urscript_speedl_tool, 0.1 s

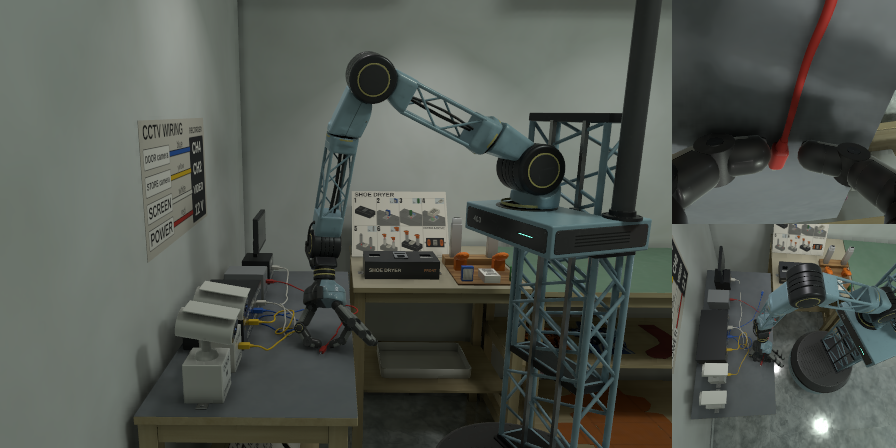R -24 603 1267, 3 88 -47, 98 -11 -15, 19, tips 0 -22 158, 30 124 157, 0 20 159, -30 123 159. Camera 611, 0 21 98, 100 -1 0

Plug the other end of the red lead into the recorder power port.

speedl(in_tool([0.001, 0.000, 0.005, 0.00, 0.00, 0.00]), a=5)
rq_move(223)
set_thumb([0.000, 0.000, 0.000])
set_index([0.000, 0.000, 0.000])
set_middle([0.000, 0.000, 0.000])
set_ring([0.000, 0.000, 0.000])
